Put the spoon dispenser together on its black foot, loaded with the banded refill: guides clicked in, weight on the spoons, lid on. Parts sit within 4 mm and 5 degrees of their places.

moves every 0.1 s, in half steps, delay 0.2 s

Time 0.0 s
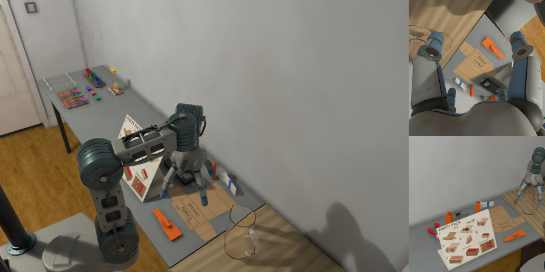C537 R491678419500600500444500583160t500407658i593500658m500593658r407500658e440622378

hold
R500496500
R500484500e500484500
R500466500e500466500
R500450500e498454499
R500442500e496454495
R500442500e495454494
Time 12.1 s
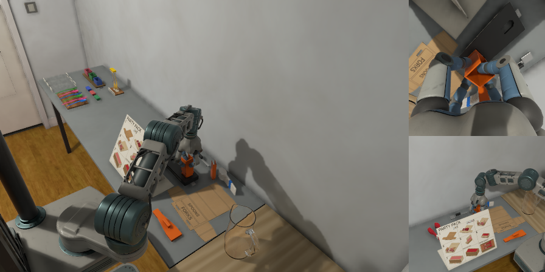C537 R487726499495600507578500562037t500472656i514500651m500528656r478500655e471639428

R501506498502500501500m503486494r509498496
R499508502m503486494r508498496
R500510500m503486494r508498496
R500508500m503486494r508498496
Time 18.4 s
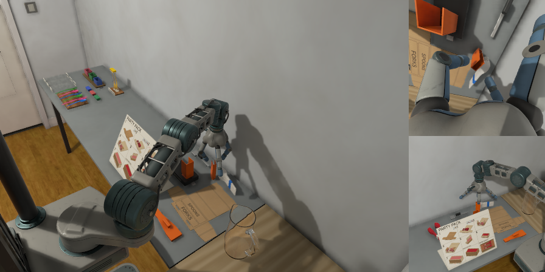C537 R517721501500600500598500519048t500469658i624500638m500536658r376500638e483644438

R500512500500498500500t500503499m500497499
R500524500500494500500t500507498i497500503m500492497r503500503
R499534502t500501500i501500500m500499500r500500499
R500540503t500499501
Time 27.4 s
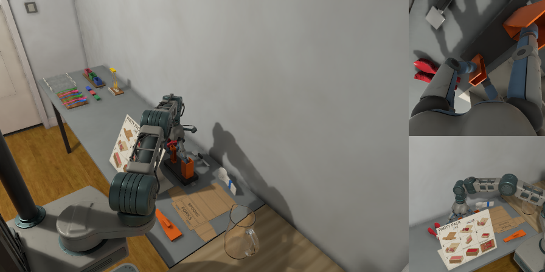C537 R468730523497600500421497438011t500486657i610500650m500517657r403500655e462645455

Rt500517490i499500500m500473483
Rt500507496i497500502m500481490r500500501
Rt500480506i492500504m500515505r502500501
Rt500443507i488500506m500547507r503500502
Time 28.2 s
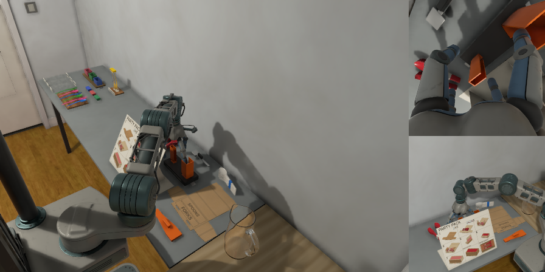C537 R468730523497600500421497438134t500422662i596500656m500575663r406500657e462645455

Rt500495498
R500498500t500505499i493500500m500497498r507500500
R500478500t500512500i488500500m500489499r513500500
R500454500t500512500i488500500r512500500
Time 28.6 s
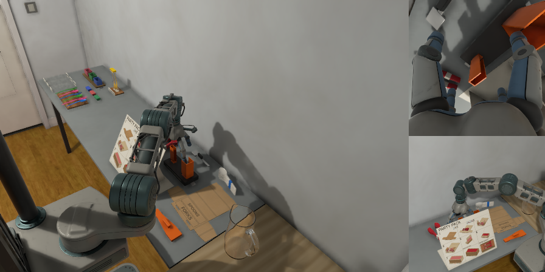C537 R468730523497600499421497438160t500408658i592500657m500592658r408500657e462645455

R505428497500504500500t500511500i489500500m500489500r512500500
R515416492500510500500t500511500i489500500m500488500r512500500
R544426477498520499500t500511500i489500500m500488500r512500500
R572446462498530499500t500511500i489500500m500489500r512500500
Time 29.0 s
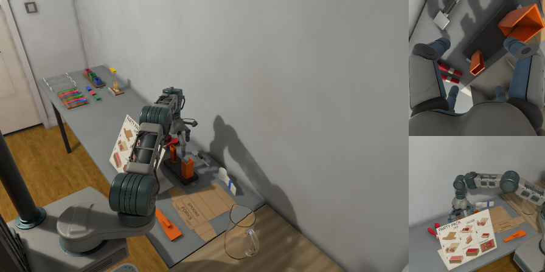C537 R470716523497600500419498441135t500424658i578500658m500578658r423500658e463638452

R591472452498536499500t500511500i489500500m500488500r512500500e540488463
R597490449500536497500t500511500i489500500m500488500r512500500
R596504450500536497500t500511500i489500500m500488500r512500500
R596510450500536497500t500512500i489500500m500488500r512500500
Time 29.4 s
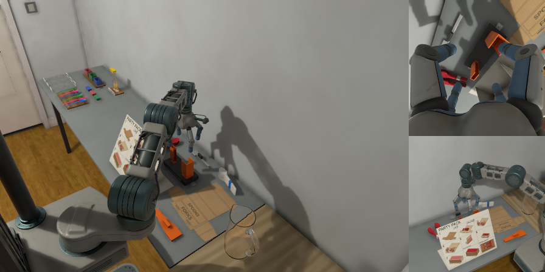C537 R487709513499600500408499462108t500437658i565500658m500564658r437500658e470634444

R597518449498536499500t500512500i488500500m500488500r512500500
R595522448498536499500t500512500i488500500m500488500r512500500e540516469
R593526448500536500500t500512500i488500500m500488500r512500500
R590530448501536498500t500513500i488500500m500488500r512500500
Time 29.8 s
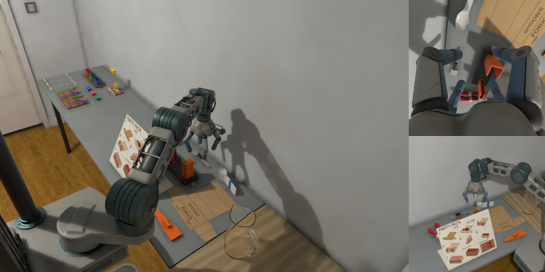C537 R507712503499600500401499488080t500452658i552500658m500550658r450500658e478635438

R588540450500536500500t500513500i487500500m500487500r513500500
R583550453498534499500t500513500i487500500m500487500r513500500
R568558461498532499500t500506500i487500500m500487500r512500500
R548558472501528498500t500505500i494500500m500494500r506500500
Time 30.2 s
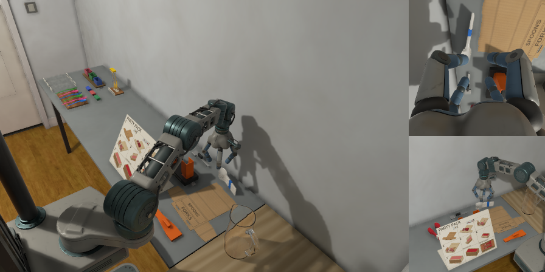C537 R526720492499600500401499514050t500467658i538500658m500536658r465500658e488639433

R527552484501522498500i494500500m500495500r504500500
R512540492500514500500t500504499i496500499m500496499r504500499
R503522500500506500500t500507498i491500497m500491497r509500497
Rt500501500i498500500m500499500r501500500
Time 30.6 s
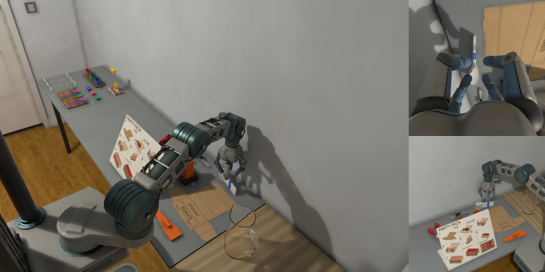C537 R533731487499600500405499530037t500472658i530500658m500528658r472500658e492645433

Rt500498500
hold
R500502500t500498500
R503510503
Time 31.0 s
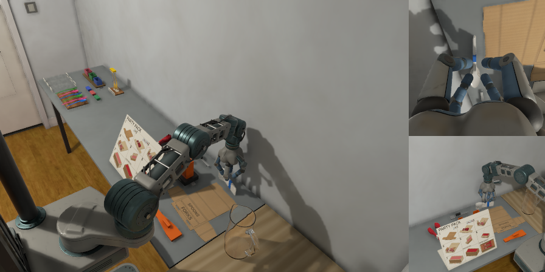C537 R533732488499600500405499531034t500473657i527500657m500526657r474500657e492645433

R506520505
R505532507e503526505
R503538503
R501536498
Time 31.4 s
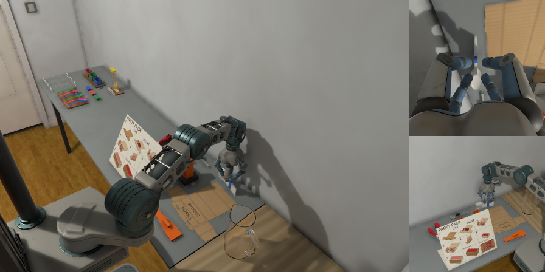C537 R534736489499600500405499531035t500472657i527500658m500527658r473500657e493648434

R500532500t500504500i495500500m500495500r505500500
R499522502
R500514500t500504500i494500500m500495500r505500500
R500508500t500504500i494500500m500495500r505500500
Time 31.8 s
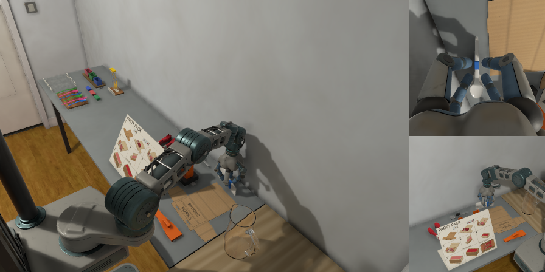C537 R534743489499600500405499531030t500475657i525500658m500524658r476500658e494652435

Rt500504500i494500500m500495500r505500500
R499502502t500504500i494500500m500495500r505500500
Rt500504500i494500500m500495500r505500500
R500500500t500504501i494500500m500495500r501500500
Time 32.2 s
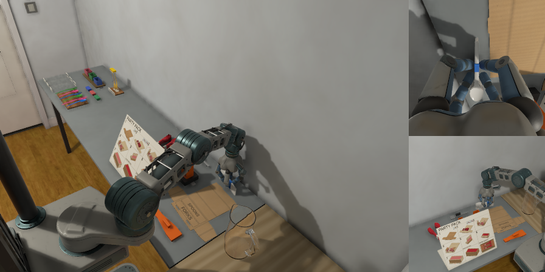C537 R534744489499600500405499531020t500480657i518500658m500519658r481500658e494653435

Rt500504500i499500499m500500499
Rt500501500i497500499m500497499r503500499
Rt500504497i490500495m500490495r511500495
Rt500508495i483500492m500483492r517500492
Rt500512493i480500488m500480489r520500489
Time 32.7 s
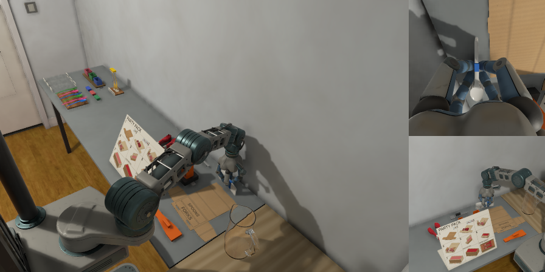C537 R534744489499600500405500531015t500483658i516500658m500517658r483500658e494653435

R500496500t500511494i481500489
R499482502500502500500t500510495m500482490
R496468502500506500500i482500490
R490458502500522500500
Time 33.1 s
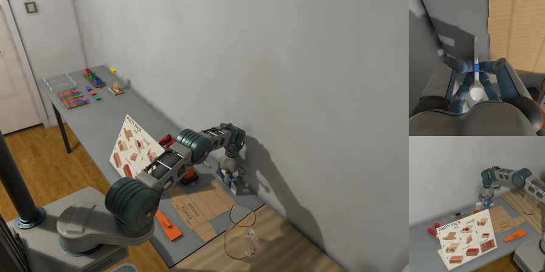C537 R534743489499600500405499531012t500484656i514500657m500515657r484500657e493652435

R486454504500540500500
R482452506500550500500
R477454509500552500500e484476494
R474456509500552500500
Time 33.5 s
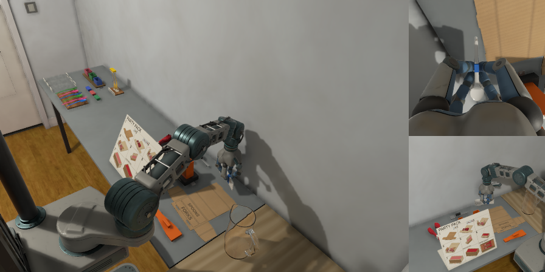C537 R531734490500600500416500554012t500484656i514500657m500515657r484500657e491645434

R471456509499552502500
R470458511499552502500
R465460512500552500500
R465464512500554500500
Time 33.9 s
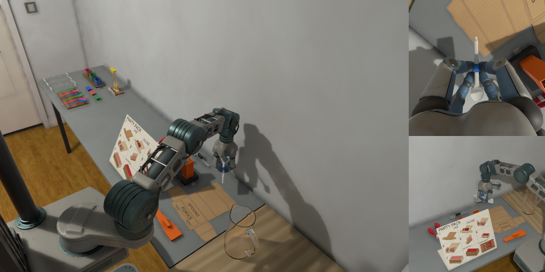C537 R525724492500600500442500582012t500484656i514500657m500515657r484500657e487640434

R463466513500554500500
R463468515499554502500
R461470514499552502500e480486499
R461472514500552500500
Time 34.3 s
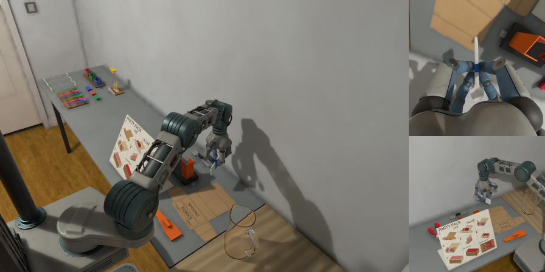C537 R518717495500600500478500598012t500484656i514500657m500515657r484500657e483634434

R460474513500554500500
R457476516500554500500
R459482517500552500500
R459484517500552500500
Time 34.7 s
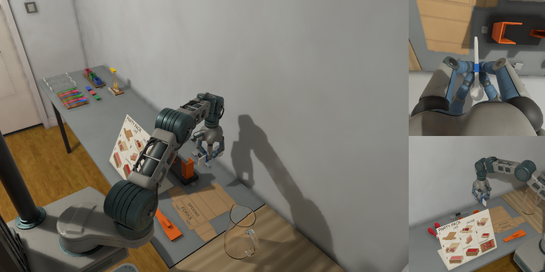C537 R509712498500600500517500599012t500484656i514500657m500515657r484500657e478631434

R457488516499552502500
R457492516499552502500
R459496517500554500500e482500508
R457498519500554500500
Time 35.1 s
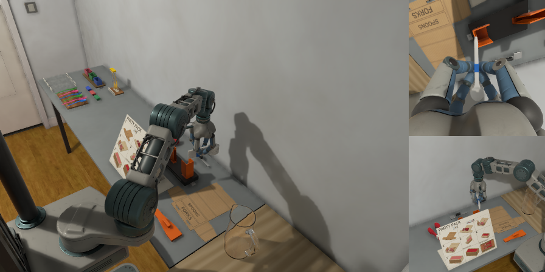C537 R499709502500600499557501582012t500484656i514500657m500515657r484500657e474628436

R457498519502552501500
R459500520502552501500
R460502519500554500500
R462504517500554500500
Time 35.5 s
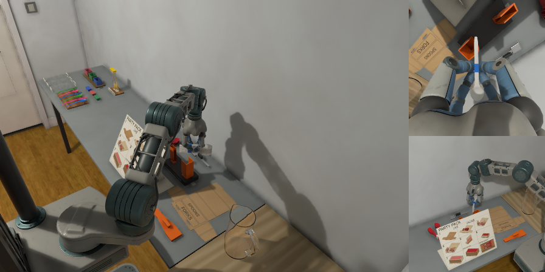C537 R491709505499600500581500558012t500484656i514500657m500515657r484500657e471628438

R462506517500552500500
R466506515500552500500e485506508
R466508515500552500500
R470508514500548500500
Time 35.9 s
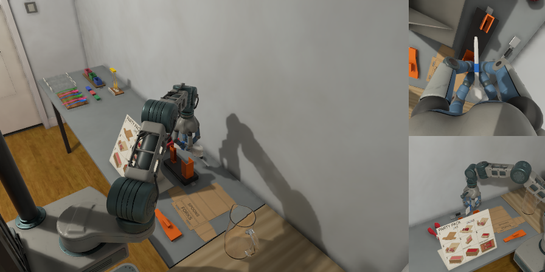C537 R482710509500600500598500518012t500484656i514500657m500515657r484500657e467628441

R474510512500542500500
R479512509500532500500
R483512507500522500500
R490508505m499482490
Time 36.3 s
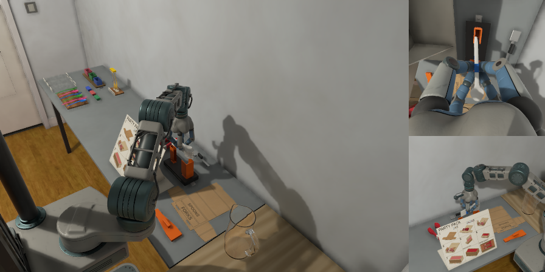C537 R477712512500600500600500492012t500484656i514500657m500515657r484500657e465629443

hold
R501500498t500509496m499482490
Rm499482490
R500500500500502500500i482501490m499482489r519501489
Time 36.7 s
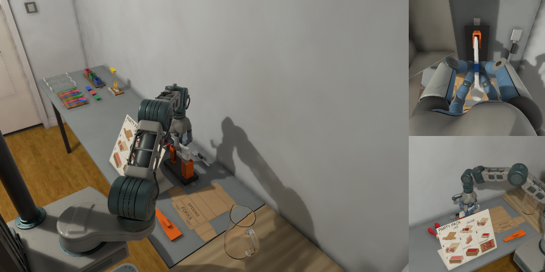C537 R476713512500600500599500488012t500484656i514500657m500515657r484500657e464629444

R500504500500502497500m499482489r519501489
R500510500500502497500m499482490r519501489
R500518500500502497500m499482490
R500524500m499482490
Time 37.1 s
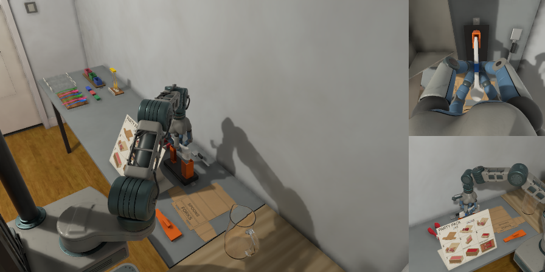C537 R476714512501600500599499486012t500484656i514500657m500515657r484500657e463629444

R499530502m499482490
R499534502m498482490
R500544500m498482490
R500552500m498482490e502528507
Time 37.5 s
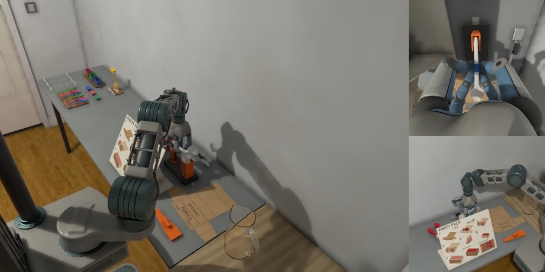C537 R476721512501600500599499486012t500484656i514500657m500515657r484500657e463632446

R501558498m498482490e504536511
R501556498m498482490
R500546500m498482490
R498534499m498482490
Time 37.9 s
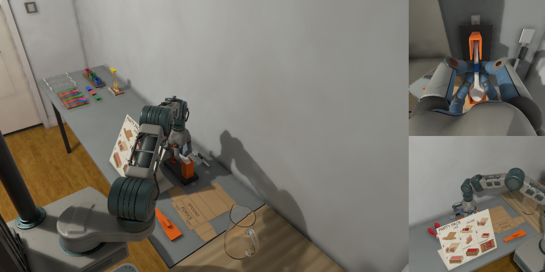C537 R476732512501600500599499486012t500484656i514500657m500515657r484500657e464638448

R500522500m498482490
R500516500m498482490
R500508500m498482490
R500502500m498482490
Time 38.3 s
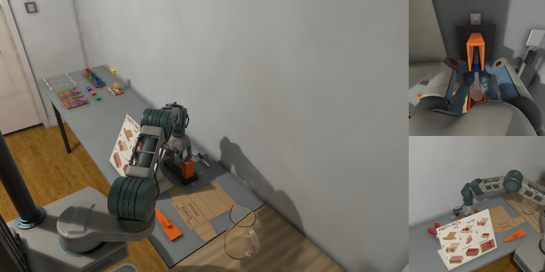C537 R476738512501600500599499486012t500484656i514500657m500515657r484500657e464641449

Rm498482490
Rm498482490
Rt500507497i487500493m499486493r514500493
R500502500t500502499i495500498m499495498r505500498
R500504500t500499500i501500500m500501500r499500500
Rt500497500i503500500m500503500r497500500
Rt500495500i505500500m500505500r495500500
Rt500491500i511500499m500509499r492500499
Rt500491501i511500500m500510500r491500500
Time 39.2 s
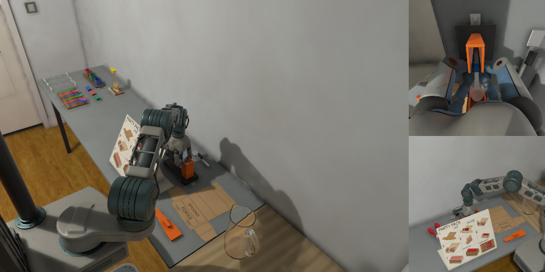C537 R476739512501600500599499486018t500481657i517500658m500518657r481500657e464641449

R500500500t500497501i506500500m500506500r495500500
R500496500m500502500r499500500
R500476500i499500500m500499500r501500500
R500450500
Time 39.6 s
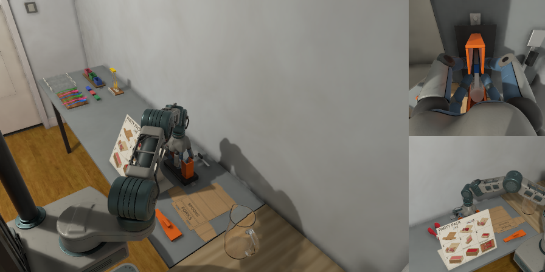C537 R476739512501600500599499486033t500474658i526500657m500526657r474500657e464641449

R500424500
R503408503
R521410518500502500500
R544430535t500501500i499500500e515496516
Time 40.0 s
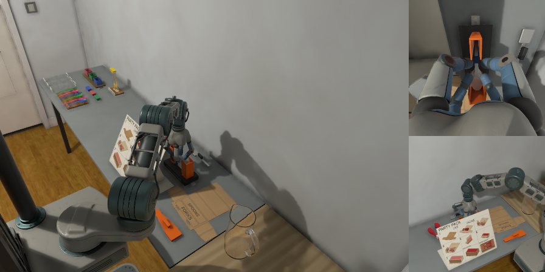C537 R476724513501600500599499486031t500475658i525500657m500525657r475500657e464633446

R566472552503504500500m500499500r501500500e529528540
R577512561504504498500e531546553
R578546562504504498500e531562559
R571568556504504498500
